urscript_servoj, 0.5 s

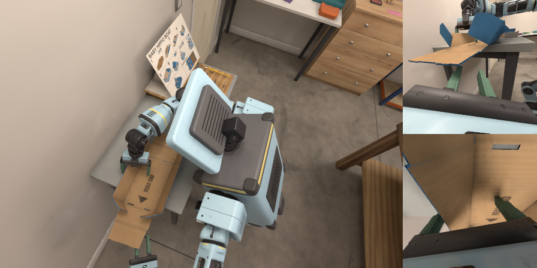R joints 123 -2 -91 73 -78 66 -35, 500 171 882, -6 43 -90, -95 -30 -8, 109. L joints 99 99 -121 100 22 72 -168, 336 421 819, 50 -86 4, -81 -49 -33, 36. Torso joints 331. Base. Camera 189 401 1881, 8 -49 -87, -93 -35 12
servoj([2.1520, -0.0402, -1.5811, 1.2795, -1.3627, 1.1508, -0.6161]) # right
rq_move(2) # right
servoj([1.7321, 1.7226, -2.1048, 1.7485, 0.3865, 1.2513, -2.9310]) # left
rq_move(172) # left
set_torso([0.331])
set_base([0.000, 0.000, 0.0000])

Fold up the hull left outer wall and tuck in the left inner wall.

servoj([2.1418, -0.0384, -1.6043, 1.2984, -1.3980, 1.1215, -0.6051]) # right
rq_move(0) # right
servoj([1.7476, 1.8318, -2.0549, 1.8834, 0.3698, 1.1892, -3.0011]) # left
rq_move(153) # left
